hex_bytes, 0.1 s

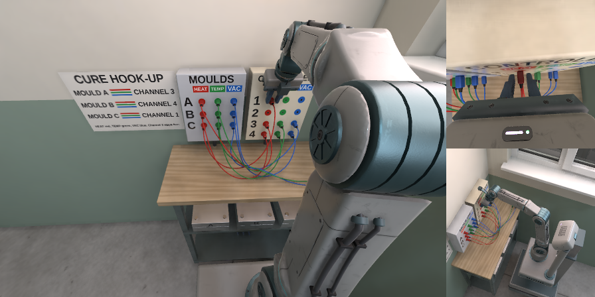R 181 260 576, -3 88 47, 100 0 5, 24. Base. Camera 538, 0 65 76, 100 0 0

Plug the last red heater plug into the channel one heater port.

800800800800800800BF7800800800
